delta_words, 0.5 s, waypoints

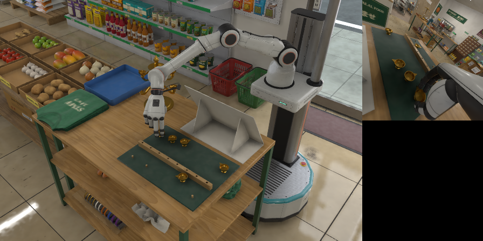R -122 1175 1452, 0 100 -3, -9 -3 -100, 37, tips 21 37 176, 33 95 178, 9 94 178, -14 58 85, -30 58 76. Base. Camera 2041, -1 61 79, 100 1 0

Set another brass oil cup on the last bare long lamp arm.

R left 7 up 55 away 12 cw 5 close 15t501508499i499496499m500496499r499503495l500502495 B500500500
